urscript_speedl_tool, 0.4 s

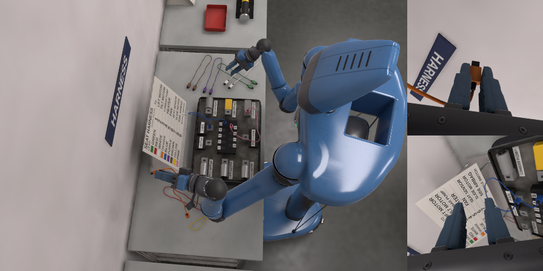R 67 1635 1088, -72 68 -14, 68 65 -33, 28. L -214 1285 413, -92 23 33, -35 -86 -38, 17. Base. Camera 1986, -4 91 40, 100 4 0

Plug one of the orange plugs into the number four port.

speedl(in_tool([0.000, 0.000, 0.000, 0.00, 0.00, 0.00]), a=5) # right
rq_move(178) # right
speedl(in_tool([-0.054, -0.067, -0.181, 0.50, -0.72, 0.43]), a=5) # left
rq_move(255) # left
set_base([0.000, 0.000, 0.000])
